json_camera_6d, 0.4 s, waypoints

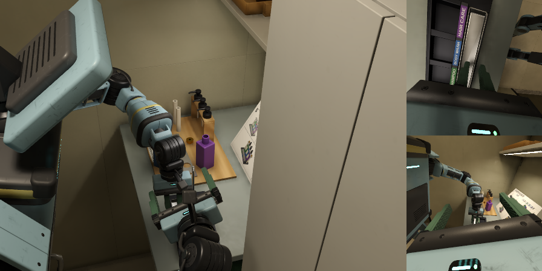R -50 106 970, -26 -53 81, 91 -41 2, 110. L -89 229 1404, 3 91 42, -98 11 -17, 22. Base. Camera 1081, 2 -80 -60
{"right": {"position": [-0.050, 0.106, 0.970], "rotation": [-0.322, -0.739, -0.592, 0.911, -0.411, 0.018], "gripper": 0.110}, "left": {"position": [-0.089, 0.229, 1.404], "rotation": [0.201, 0.403, -0.893, -0.979, 0.109, -0.171], "gripper": 0.022}, "base": [0.000, 0.000, 0.000]}

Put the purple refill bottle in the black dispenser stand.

{"right": {"position": [-0.050, 0.106, 0.970], "rotation": [-0.322, -0.739, -0.592, 0.911, -0.411, 0.018], "gripper": 0.110}, "left": {"position": [-0.082, 0.158, 1.374], "rotation": [0.316, 0.346, -0.883, -0.946, 0.183, -0.267], "gripper": 0.046}, "base": [0.000, 0.000, 0.000]}
